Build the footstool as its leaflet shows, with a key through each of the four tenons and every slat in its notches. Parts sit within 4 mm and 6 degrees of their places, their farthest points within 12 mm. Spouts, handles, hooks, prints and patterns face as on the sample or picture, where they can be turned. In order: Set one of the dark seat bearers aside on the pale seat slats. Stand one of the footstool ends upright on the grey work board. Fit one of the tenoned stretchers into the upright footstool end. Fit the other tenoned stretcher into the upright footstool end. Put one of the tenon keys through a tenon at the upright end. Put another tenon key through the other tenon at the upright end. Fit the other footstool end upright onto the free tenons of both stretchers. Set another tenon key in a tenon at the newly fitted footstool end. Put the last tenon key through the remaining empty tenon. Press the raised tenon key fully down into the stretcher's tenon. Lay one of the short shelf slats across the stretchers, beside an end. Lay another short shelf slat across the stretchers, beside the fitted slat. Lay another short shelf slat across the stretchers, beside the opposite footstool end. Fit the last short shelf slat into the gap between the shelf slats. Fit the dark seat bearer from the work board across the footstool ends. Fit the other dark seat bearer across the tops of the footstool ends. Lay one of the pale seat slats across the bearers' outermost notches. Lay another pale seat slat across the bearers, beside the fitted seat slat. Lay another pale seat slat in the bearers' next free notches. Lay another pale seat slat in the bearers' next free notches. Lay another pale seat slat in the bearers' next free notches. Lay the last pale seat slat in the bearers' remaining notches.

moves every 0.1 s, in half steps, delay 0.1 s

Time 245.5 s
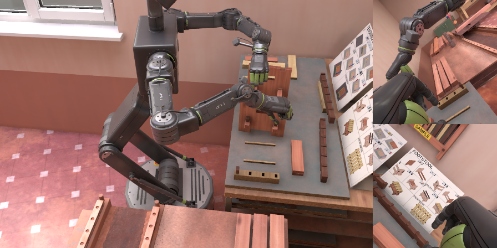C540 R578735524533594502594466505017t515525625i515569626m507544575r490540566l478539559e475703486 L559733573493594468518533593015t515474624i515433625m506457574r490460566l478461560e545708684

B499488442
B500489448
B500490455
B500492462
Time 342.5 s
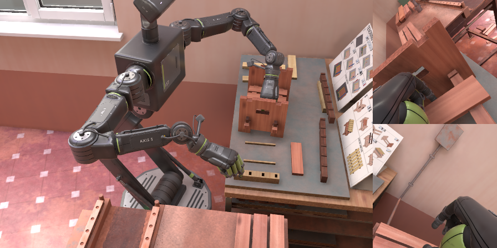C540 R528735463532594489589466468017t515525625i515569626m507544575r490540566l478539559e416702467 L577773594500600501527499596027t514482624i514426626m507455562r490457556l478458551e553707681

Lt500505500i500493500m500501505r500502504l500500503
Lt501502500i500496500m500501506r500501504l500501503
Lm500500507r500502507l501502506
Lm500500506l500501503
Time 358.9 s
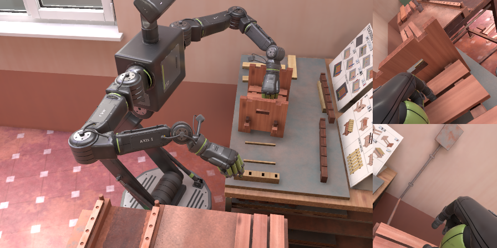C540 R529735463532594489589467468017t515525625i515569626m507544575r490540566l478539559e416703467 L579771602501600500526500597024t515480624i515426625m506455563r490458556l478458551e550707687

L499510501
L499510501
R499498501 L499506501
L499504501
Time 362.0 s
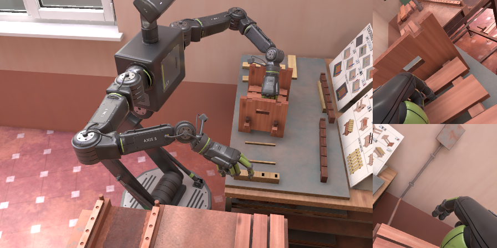C540 R532736464530595489589468467074t515504624i524591625m506594625r490540566l478539559e418703466 L579773602501600500525500597025t515480623i515425626m506455563r490457556l478458551e550709687

R573528541504506510500t500515500i500488500m500488500 L482490504
R581534547505506511500t500513500i500488500m500488500 L479484504
R584540547504504513500t500503500i500495500m500488500 L482472504
R584542547504504513500t500502500i500495500m500495500e619504508 L484460504t500501500
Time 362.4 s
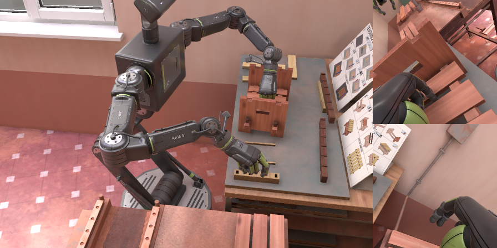C540 R548744473522597492590477463043t515519624i524576625m506578625r490540566l478539559e439703463 L576771602501600500525500597027t515481623i515423626m506455563r490457556l478458551e549708688

R582546546505506511500t500502500m500496500e614506518 L490444504
R582548546504506510500t500499500i500499500m500499500e607508525 L494428503
R580552546504506510500t500504499i500497499m500496499r500500498l501500499 L497414503
R578552544504506510500t500501500i500499500m500499500r499500500l501500500 L499408501
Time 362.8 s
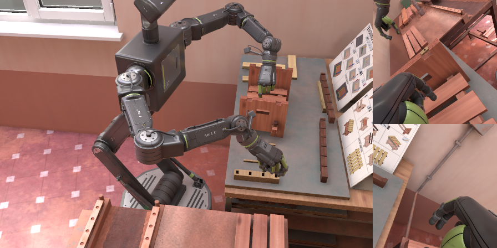C540 R566755483512599495590487459038t515520624i524573625m506573625r490540566l478539559e464704466 L574758603501600500525500597029t514482623i515421626m506455563r490457556l478458551e547704691

R575558541504504510500t500505500i500497500m500498500r500500499l500500499 L497410500501500499500e502466496
R574560540505504509500t500500501i500501500m500501500r500500501l500500501 L497420500
R569556537505504509500i500501500m500501500 L497440500
R560550534504504507500 L497462500
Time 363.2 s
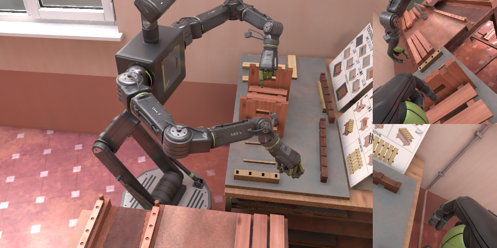C540 R583768492504600498589496455034t515523625i524571625m506571625r490540566l479539559e485710476 L574740603501600500525500597029t514482623i515421626m506455563r490457556l478458551e547698691

R543536525501504504500 L497480500
R527522513501502501500
R511508503
R500502500500500500500
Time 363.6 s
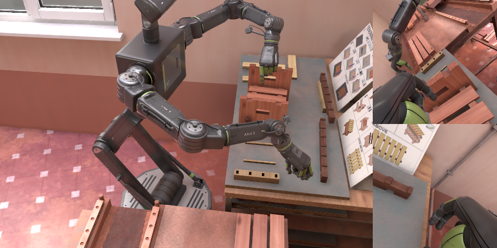C540 R592775497500600500589500453035t515522625i524572625m506572625r490540566l479539560e496714487 L574737603501600500525500597029t514482623i515421626m506455563r490457556l478458551e547696691

hold
hold
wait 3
R494498494 L497498497
L496498496
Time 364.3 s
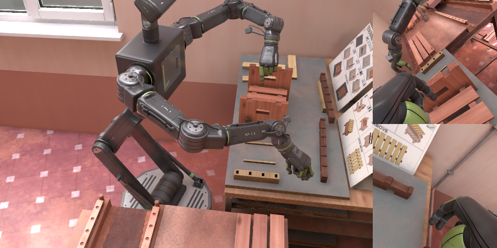C540 R592775497500600500589500454035t515522625i524572625m506572625r490540566l479539560e497715487 L574737603501600500525500597029t514482623i515421626m506455563r490457556l478458551e547696691

hold
hold
hold
B501501502
B505506513
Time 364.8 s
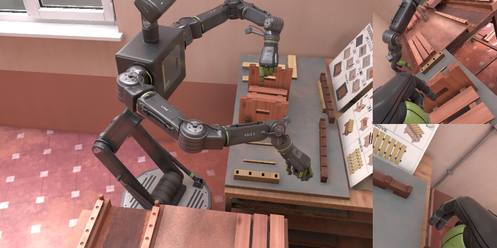C540 R592775497500600500589500454035t515522625i524572625m506572625r490540566l479539560e496715487 L574737603501600500525500597029t514482623i515421626m506455563r490457556l478458551e547696690

B511514531
B517522548
B521527558
B522528560
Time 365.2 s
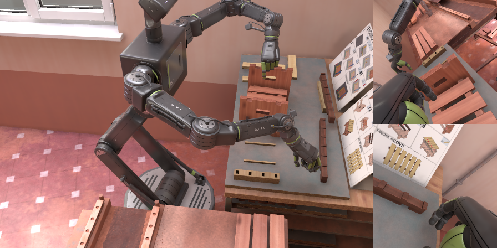C540 R605775511500600501592500461035t515522625i524572625m506572625r490540566l479539560e511715494 L578736615502600501517499598029t514482623i515421626m506455563r490457556l478458551e545696701

B520525554
B515519541
B508510523
hold
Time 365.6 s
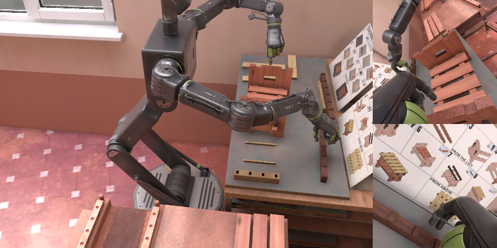C540 R630776545499600500597501477035t515522625i524572625m506572625r490540566l479539560e539714512 L587737644501600500501500600029t514482623i515421626m506455563r490457556l478458551e539696722

hold
hold
hold
hold
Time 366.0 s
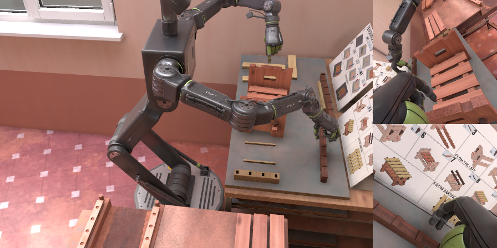C540 R630775545500600500597500477035t515522625i524572625m506572625r490540566l479539560e540715512 L586736644502600501500499600029t514482623i515421626m506455563r490457556l478458551e538696723

hold
L497498500
hold
hold
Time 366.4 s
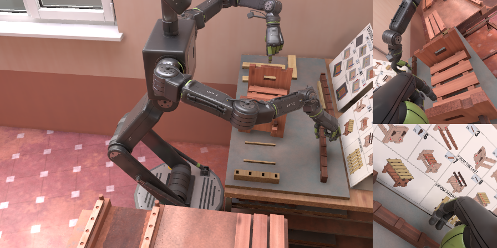C540 R631776547500600500597500478035t515522625i524572625m506572625r490540566l479539560e541715513 L587737645501600500500500600029t514482623i515421626m506455563r490457556l478458551e538696723

hold
R500510500
R501524499
R502540496
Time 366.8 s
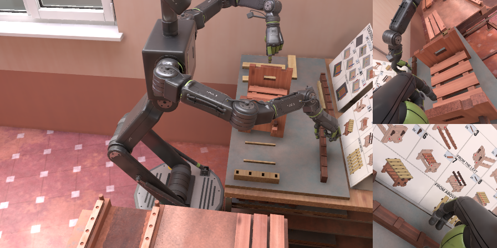C540 R631776547500600500597500477035t515522625i524572625m506572625r490540566l479539560e541715513 L587737645501600500500500600029t514482623i515421626m506455563r490457556l478458551e538696723

R502546496501500499500
R500544497
R500532497
R499520499
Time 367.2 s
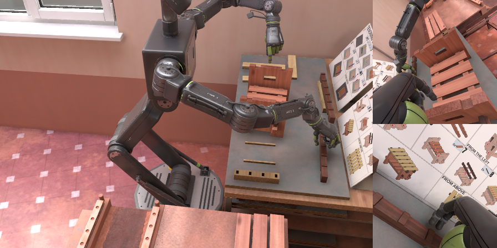C540 R631786546500600501597500477035t515522625i524572625m506572625r490540566l479539560e541720515 L587737645501600500500500600029t514482623i515421626m506455563r490457556l478458551e538696723

R499510499
hold
hold
hold
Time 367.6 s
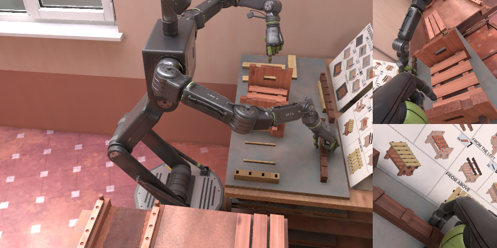C540 R632789546500600501597500477035t515522625i524572625m506572625r490540566l479539560e541722516 L587737645501600500500500600029t514482623i515421626m506455563r490457556l478458551e538696723

Rt500507499i500495500m500496500
hold
Rt500506500i500495500m500496500
Rt500503500i500495500m500496500
Rt500503500i500495500m500496500
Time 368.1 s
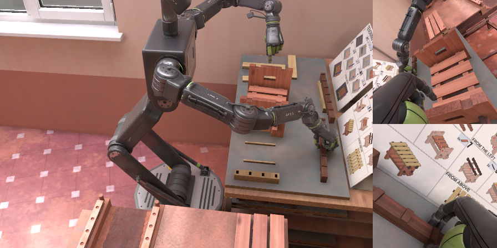C540 R632789546500600501597500477024t515529624i524566625m506568625r490540566l479539560e541722516 L587737645501600500500500600029t514482623i515421626m506455563r490457556l478458551e538696723

Rt500504500i500495500m500496500
Rt500499500i500500499m500496500
Rt500501500i500498500m500499500
Rt501508498i499495499m500498499r500500499l500500499
Rt501515495i499492498m500495497r500500497l500500497
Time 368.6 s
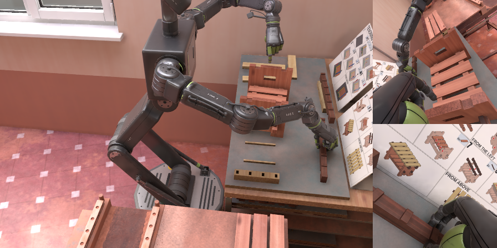C540 R632789546500600501597500477020t515529625i524564626m506564625r490540566l479539560e541722516 L587737645501600500500500600029t514482623i515421626m506455563r490457556l478458551e538696723

Rt502518494i499491497m500493497l501500497
Rr500500497
R497496500r500500497l501501497 L499498501500498500500
R497492500i498491497r500500497 L501496504499494499500
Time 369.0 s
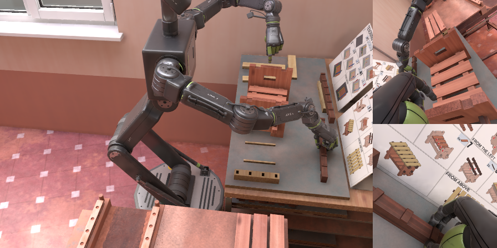C540 R632789546500600501597500477017t515531624i524563625m507563625r490540563l479539557e541722516 L587737645501600500500500600029t514482623i515421626m506455563r490457556l478458551e538696723

R497484500r500500497l500500498 L505496511497488500500
R499472499r500500497l500500498 L510498519494480500500
R494458503 L512504524493472498500
R490446510r500501497l500501498e502470490 L514508529492468497500
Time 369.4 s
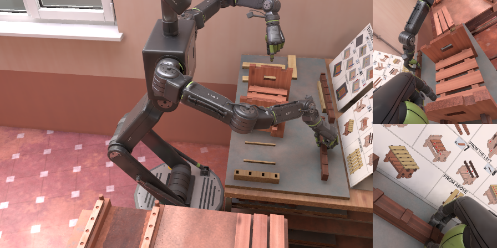C540 R632786546500600501597500477017t515531624i524563625m507563625r490540559l479540553e541721516 L589737648501600497488503599029t514482623i515421626m506455563r490457556l478458551e536697725

R483436522 L516512531490466498500
R472430538500502500500 L519514532490464498500
R465426550r499501499l500501499 L518516530492464497500
R459424556 L516516531493466496500
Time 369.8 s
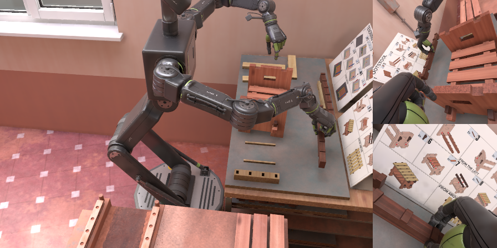C540 R627772553500600501597500477017t515531624i524563625m507563625r490541557l479541552e541714513 L593740655504599491463510592029t514482623i515421626m506455563r490457556l478458551e528700730

R456422558e506458503 L516516531492466494500
R456422561r500502499 L516516529492466494500
R456424561500502500500 L516518529494464494500
R456422561 L518518530494464494500
